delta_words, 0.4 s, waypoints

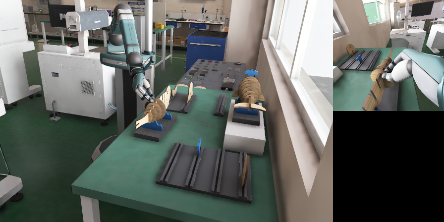R -49 403 1048, 65 68 -33, -44 -1 -90, 0, tips 15 38 125, 16 54 126, 6 45 65. Base. Camera 541, 1 40 92, 100 -3 0

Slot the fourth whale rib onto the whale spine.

R down 1 tipnear 1 open 6t500494500i499507500m500500501 B500500500
